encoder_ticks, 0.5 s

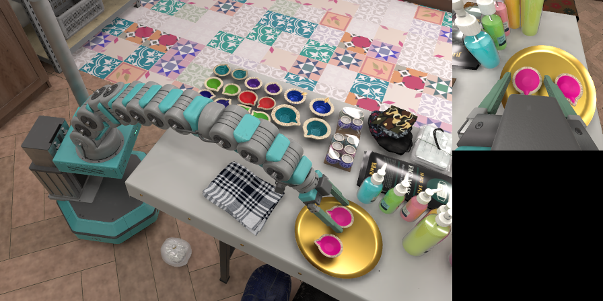R joints 13 18 6 6 2 17 -11, 883 -313 29, 73 -20 -65, -26 -96 0, 71. Torso joints 208. Camera 642 -753 856, -8 59 -80, 99 14 0
2201,2257,2114,2116,2071,2243,1920,71,208

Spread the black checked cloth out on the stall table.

2199,2224,2148,2140,2126,2264,1739,68,208
